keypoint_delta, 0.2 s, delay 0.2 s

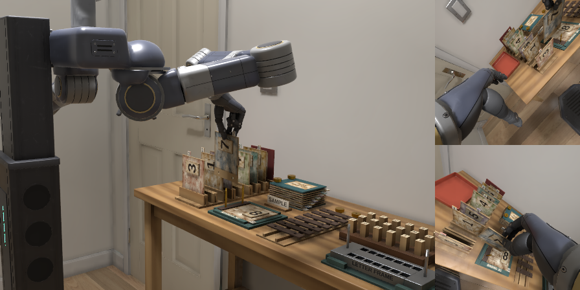R 29 222 1402, -4 100 1, 79 3 61, 0, tips 15 43 122, 24 55 125, 6 55 126, -10 35 65, -21 41 52. L -266 184 1586, -10 99 -7, -92 -12 -37, 96, tips 15 12 123, 21 -106 124, 4 -106 125, -13 -107 122, -28 -104 102. Base. Camera 443, 0 18 98, 100 -2 0

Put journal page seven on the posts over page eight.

R607509409426479522429489514t504525488i497486494m499485492r500500500l500500500 L499500500 B500500500
